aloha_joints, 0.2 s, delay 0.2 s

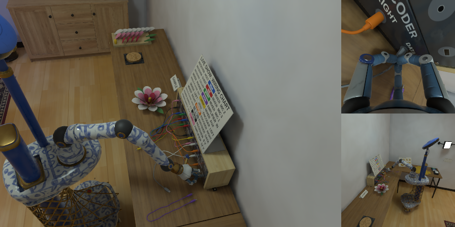R joints 35 64 -7 78 127 19 -73, 656 -423 47, 69 -30 -65, -4 -92 38, 1, tips 0 -10 134, 4 2 132, -9 5 134. Torso joints 590. Base. Camera 66 -951 1430, 38 56 -74, 86 -51 5
[0.607, 1.124, -0.127, 1.361, 2.213, 0.329, -1.274, 0.00, 0.000, -0.010, 0.134, 0.004, 0.002, 0.132, -0.009, 0.005, 0.134, 0.590, 0.000, 0.000, 0.000]

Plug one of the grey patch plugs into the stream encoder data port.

[0.611, 1.040, -0.140, 1.478, 2.204, 0.355, -1.278, 0.56, 0.000, -0.047, 0.146, 0.042, 0.024, 0.147, -0.042, 0.024, 0.147, 0.591, 0.000, 0.000, 0.000]
